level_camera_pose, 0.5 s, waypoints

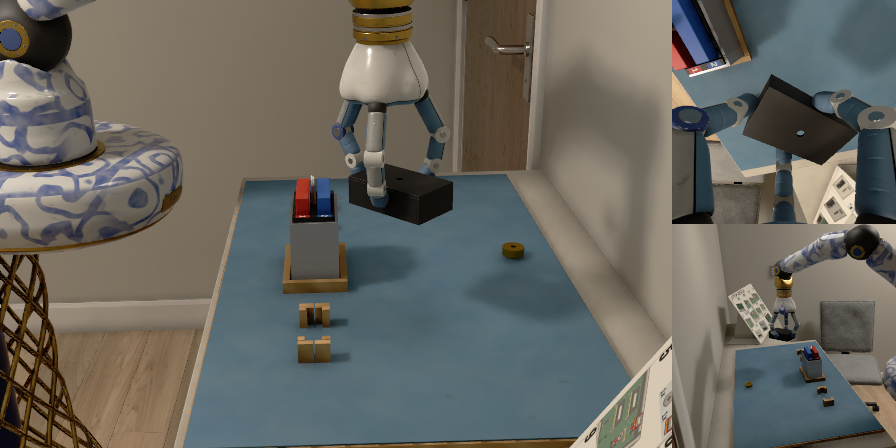R 47 307 874, 2 100 1, 72 -1 -69, 59, tips 0 -36 146, 33 19 146, -33 19 146. Camera 471, -1 38 93, 100 2 0
R512577469502600501572499431059t500500500i500500500m500500500

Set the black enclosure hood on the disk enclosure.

R493571490501600500515500401045t500508498i485493496m515494496
